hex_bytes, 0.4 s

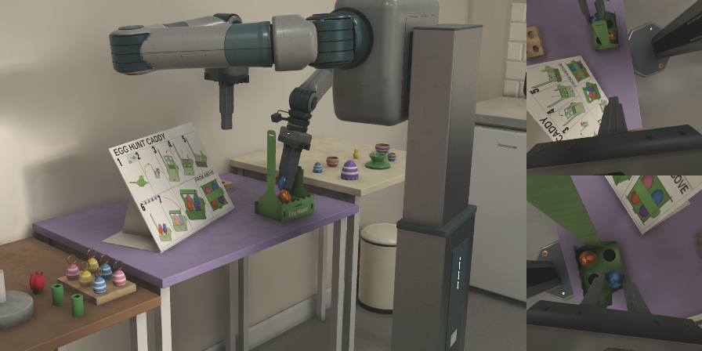R 69 571 2046, -20 97 -9, -41 0 91, 40. L -97 350 1831, 0 100 0, 70 0 -72, 0. Base. Camera 661, 0 26 97, 100 0 0

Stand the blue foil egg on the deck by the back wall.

7E27F9894800800800B62800800800800800800FFF800800800
